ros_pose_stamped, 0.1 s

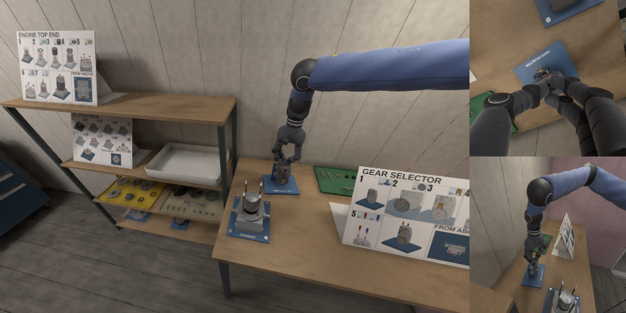R 728 -50 999, 0 1 -100, 37 93 1, 0, tips 0 -9 176, 15 12 178, -15 5 176. Base. Camera 141 19 1452, 76 21 -62, 27 -96 0
pose: {position: {x: 0.7280, y: -0.0502, z: 0.9986}, orientation: {x: -0.188, y: -0.982, z: -0.004, w: 0.003}}
gripper: {position: 0.0000}
thumb: {thumb_x: 0.0000, thumb_y: -0.0093, thumb_z: 0.1763}
index: {index_x: 0.0152, index_y: 0.0116, index_z: 0.1782}
middle: {middle_x: -0.0152, middle_y: 0.0052, middle_z: 0.1759}
base: {forward: 0.0000, left: 0.0000, turn_left: 0.000}

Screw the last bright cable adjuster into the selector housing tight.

pose: {position: {x: 0.7266, y: -0.0511, z: 0.9995}, orientation: {x: -0.320, y: -0.947, z: -0.005, w: 0.002}}
thumb: {thumb_x: 0.0000, thumb_y: -0.0108, thumb_z: 0.1763}
middle: {middle_x: -0.0152, middle_y: 0.0059, middle_z: 0.1758}
base: {forward: 0.0002, left: 0.0000, turn_left: 0.001}
